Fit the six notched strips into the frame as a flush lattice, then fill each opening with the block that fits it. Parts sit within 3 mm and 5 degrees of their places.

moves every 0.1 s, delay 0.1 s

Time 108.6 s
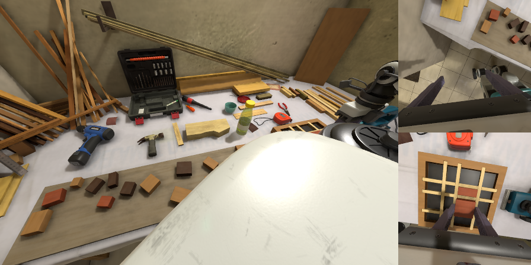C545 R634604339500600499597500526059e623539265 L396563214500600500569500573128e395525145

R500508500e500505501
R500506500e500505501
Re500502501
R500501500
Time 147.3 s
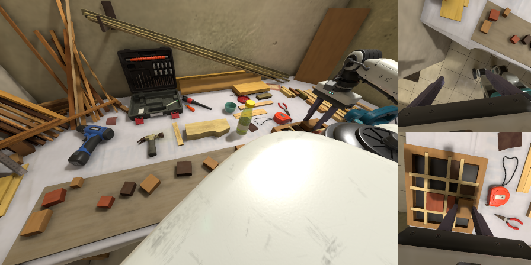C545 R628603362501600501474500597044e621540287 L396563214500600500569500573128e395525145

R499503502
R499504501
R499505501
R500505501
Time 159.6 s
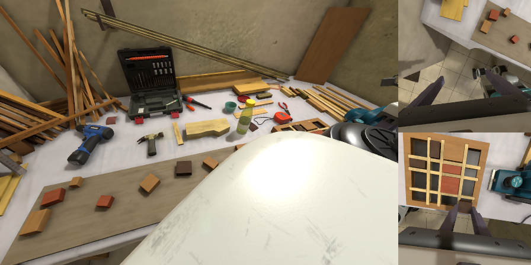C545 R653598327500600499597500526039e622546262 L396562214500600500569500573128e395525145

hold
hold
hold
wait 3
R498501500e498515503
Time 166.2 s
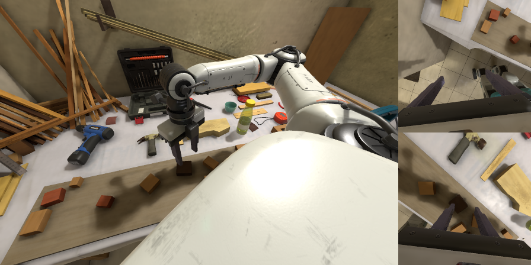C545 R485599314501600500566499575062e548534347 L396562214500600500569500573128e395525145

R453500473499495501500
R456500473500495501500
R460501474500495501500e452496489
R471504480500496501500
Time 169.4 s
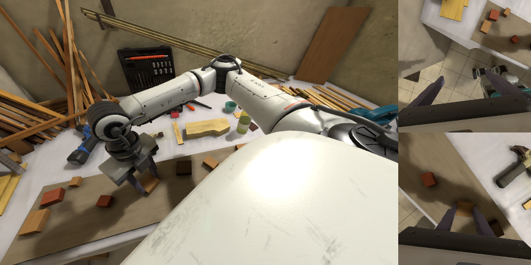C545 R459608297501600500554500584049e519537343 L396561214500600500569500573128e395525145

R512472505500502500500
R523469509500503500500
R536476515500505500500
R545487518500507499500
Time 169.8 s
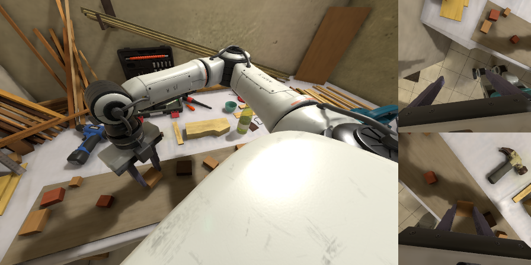C545 R466596300500600500557500582049e529532346 L396562214500600500569500573128e395525145

R548495519499508499500
R549498520500507499500
R549500520500507499500
R549500520500507499500e564501492
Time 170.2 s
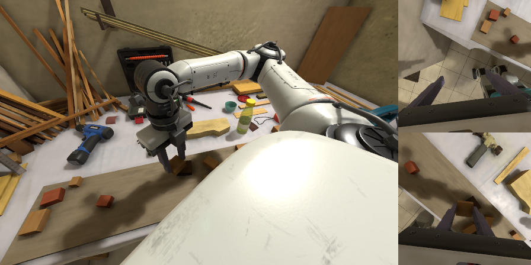C545 R487594309500600500566500575049e555533347 L396561214500600500569500573128e395525145

R549500521500507499500e563500485
R548500522500507499500
R546500525500508499500
R545500527500508499500
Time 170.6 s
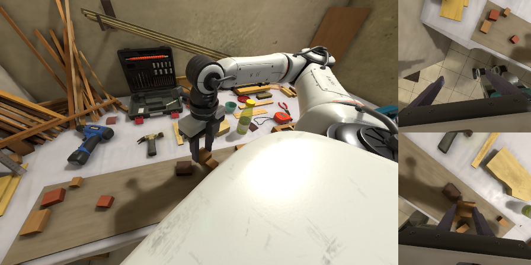C545 R508595318500600499574501567049e584535337 L396562214500600500569500573128e395525145

R546500525500507499500
R548500522501507499500
R550500517501507499500
R551500513500507499500e539508451
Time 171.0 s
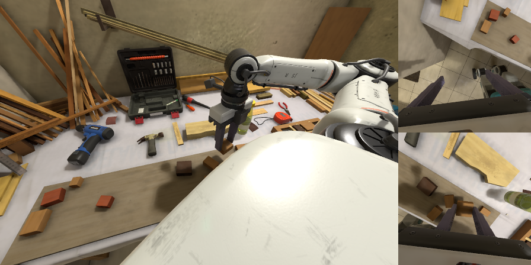C545 R529595328500600499581500558049e605537319 L396562214500600500569500573128e395525145

R551500513500508499500
R549500517500508500500
R549500519500507499500
R549500519500507499500
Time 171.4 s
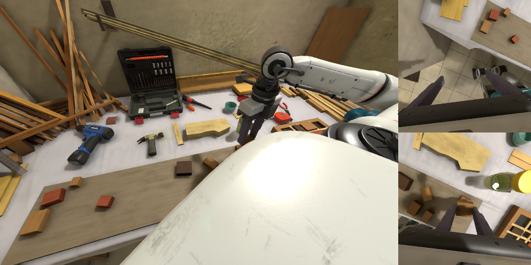C545 R551595335499600499587501549049e617540298 L396562214500600500569500573128e395525145

R549500520501507499500e511493469
R549500521501507499500e508492473
R549500520500507499500e506498479
R548500520500508500500e503500486
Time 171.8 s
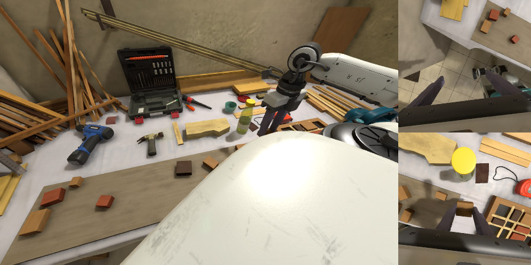C545 R573595343500600499592501539049e621538286 L396562214500600500569500573128e395525145

R548500520501508499500e502500490
R548500520501507499500e501499494
R544502518500506499500e500499499
R537506516500506499500e500501500
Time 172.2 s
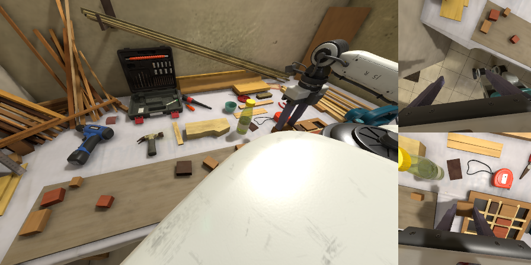C545 R594595352499600499596501529049e622538284 L396562214500600500569500573128e395525145

R522511510
R508512504
R501508501
hold
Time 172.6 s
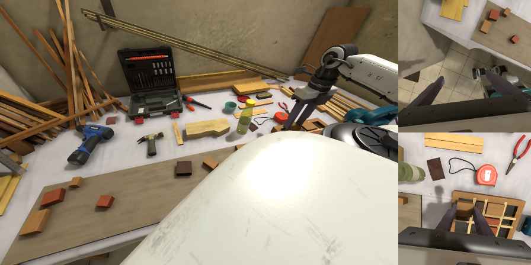C545 R602599355500600499597500525049e622538284 L396562214500600500569500573128e395525145

hold
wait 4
R500501501500501500500
R500503502
R500504501500501500500
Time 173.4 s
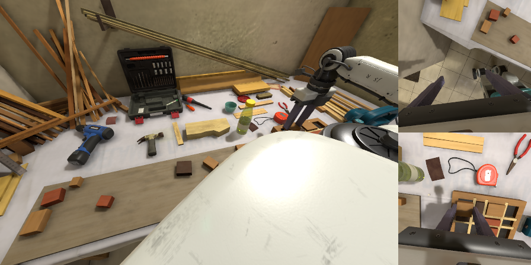C545 R602600356500600499597500524049e622538284 L396562214500600500569500573128e395525145

R500505500
R500506500
R499506501
R499505500
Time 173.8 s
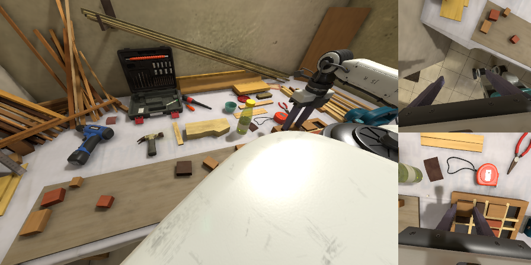C545 R602602356500600499597500523049e622538284 L396562214500600500569500573128e395525145

R499504500
R499505499
R499508499
R499510499
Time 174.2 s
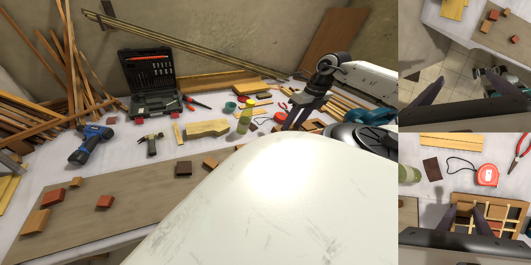C545 R602603356500600499597500523049e622539284 L396562214500600500569500573128e395525145

R499507500
R499502500
hold
hold
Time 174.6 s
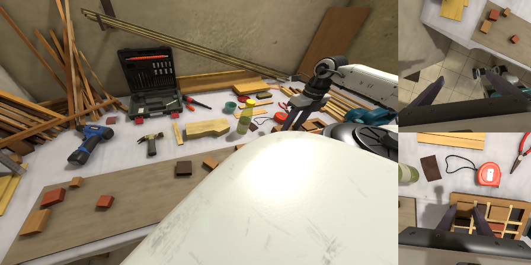C545 R602606356501600499597499523049e621539284 L396562214500600500569500573128e395525145

R499501500500500500510
R499501500500500500503
R499499500
R499492500500500501500
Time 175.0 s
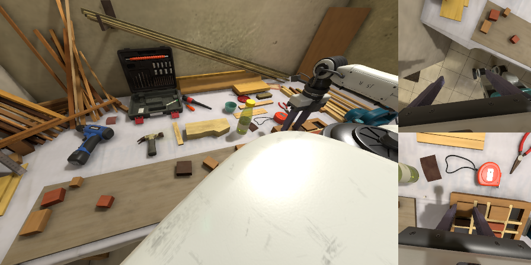C545 R602606356501600499597499524053e621538284 L396562214500600500569500573128e395525145

R499485500
R500488499
hold
hold
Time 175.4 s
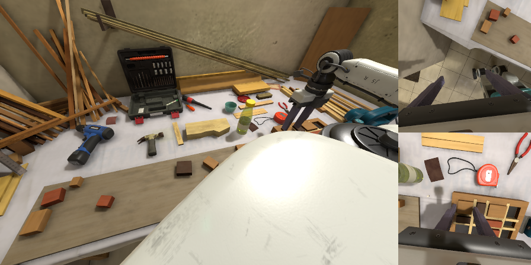C545 R602601356500600499597500523052e622538284 L396562214500600500569500573128e395525145

hold
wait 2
R496496499500496500500e500502500
R489493496500492500500e500503500
R479493493500485500500e500502500
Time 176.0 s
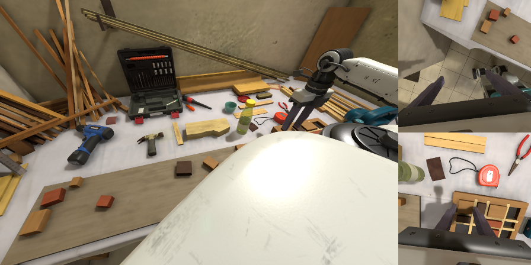C545 R599600355500600499596500529052e621538284 L396562214500600500569500573128e395525145

R471495489500478500485e500499501
R465498487500473500500e499500503
R463500486500472500500e499501504
R463500487500472501500e499500506
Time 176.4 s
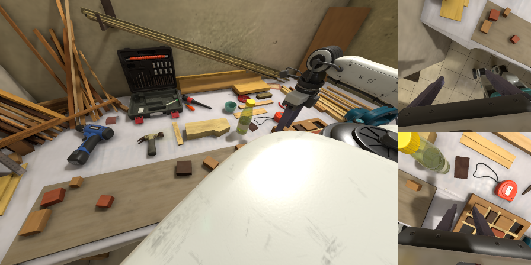C545 R585599350501600500578499563037e621539285 L396562214500600500569500573128e395525145

R463500487499472501500e498501510
R463500486499472500500e497501513
R463500486500471500500e495500516
R463500486500471501500e494500518
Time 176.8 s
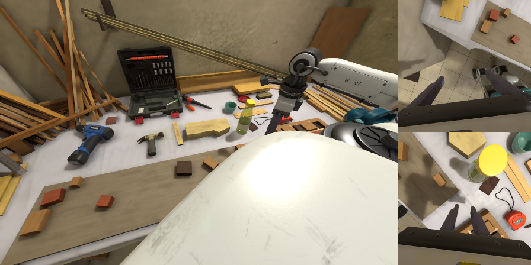C545 R569599344502600500544499590037e620539290 L396562214500600500569500573128e395525145

R463500486499472501500e494499520
R463500486499472501500e492500522
R463500487500473501500e490499525
R466501488500475501500e488499525
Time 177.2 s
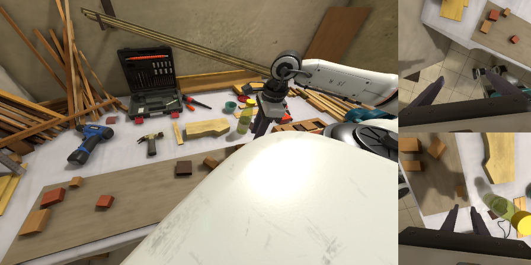C545 R552598338501600501503499600037e617538300 L396562214500600500569500573128e395525145

R472503490500479500500e490499522
R483507494500487500500e493500513
R493510497499495501500
R498506499499498501500
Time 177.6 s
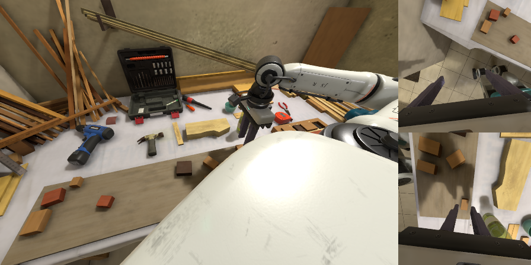C545 R544601335501600500481500598037e614538307 L396562214500600500569500573128e395525145

hold
R500500500
hold
hold
R501509500500502500500
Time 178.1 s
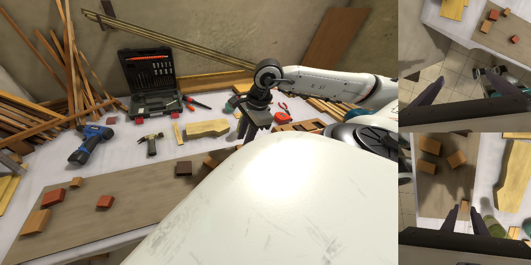C545 R544602335500600500480500598037e613538307 L396562214500600500569500573128e395525145

R501518500500503500500
R501518500
R500513500
R500507500
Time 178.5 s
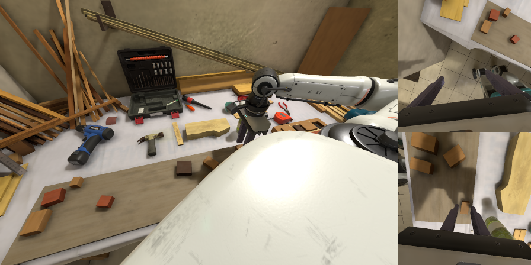C545 R544609335501600500483500599037e614537306 L396562214500600500569500573128e395525145

hold
hold
R500500500500501500463
hold
hold
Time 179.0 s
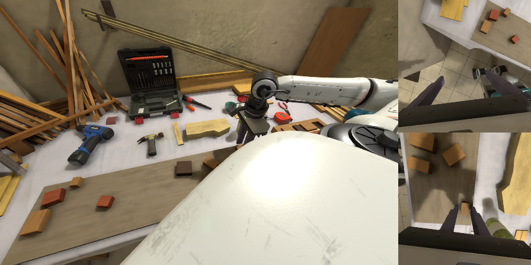C545 R545609335500600500484500599037e614537306 L396562214500600500569500573128e395525145

hold
hold
hold
hold
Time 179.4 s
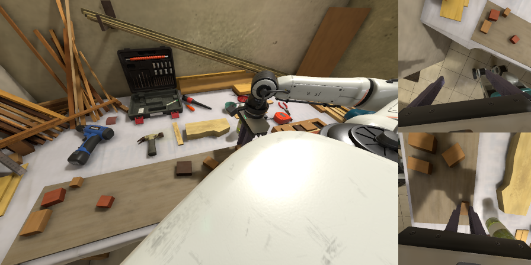C545 R545609335501600500484500599024e614537306 L396562214500600500569500573128e395525145

hold
R500490500
R502479501
R514472503500499500500
R529470506e512505476
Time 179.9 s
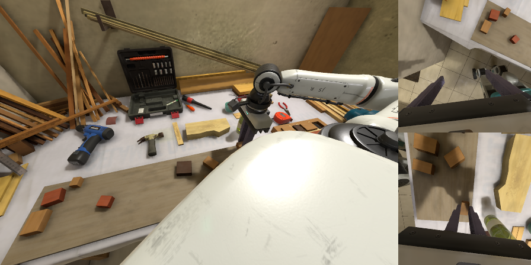C545 R547602335500600500483500599024e615537304 L396562214500600500569500573128e395525145

R542477508500499500500e514508466
R550488510e513506463
R554495511500499499500
R555499511500498499500e509491464
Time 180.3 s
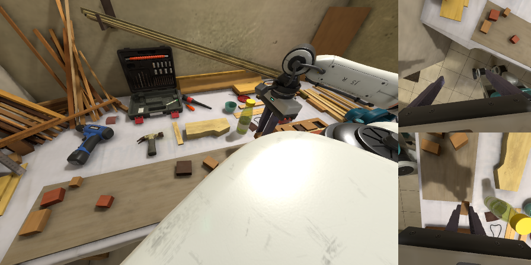C545 R567594339500600500482500598024e621539288 L396561214500600500569500573128e395525145

R555500511e505488469
R555500511501499499500e503493476
R555500512501498499500e502500482
R555500512e501500488
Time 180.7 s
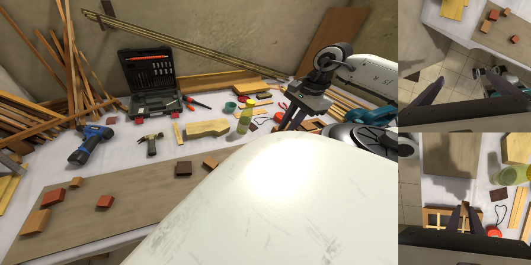C545 R592595344500600500479500598024e623537276 L396562214500600500569500573128e395525145

R554500511500499499500e501500492
R555500511500498499500e500499497
R555500511e500499501
R554500512500499498500e500499506
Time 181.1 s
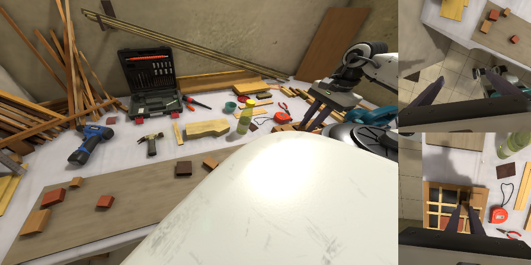C545 R616595349499600500477500597024e623537274 L396562214500600500569500573128e395525145

R553501512500498498500
R553501512
R550503511501499499500
R543505510501499499500
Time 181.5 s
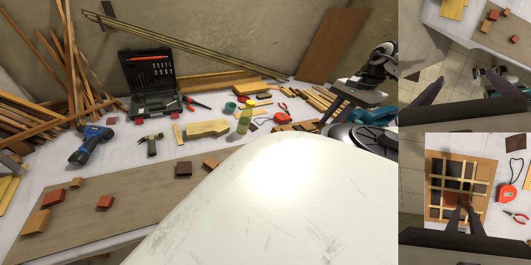C545 R639596353500600500476500597024e622536280 L396563214500600500569500573128e395525145

R527510507
R510513504
R501509502e500507501
R499503501
